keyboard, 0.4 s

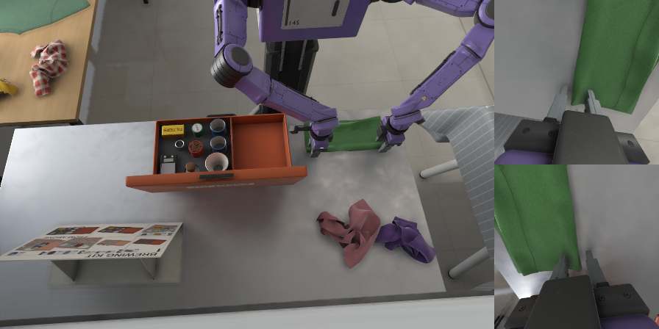R 232 1092 537, 0 100 0, 8 0 -100, 35. L 484 1092 557, -1 100 -1, -8 1 100, 36. Base. Camera 1111, -1 92 40, 100 1 0

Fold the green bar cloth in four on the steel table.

R> f3 w2 x9 L> f2 w2 x10
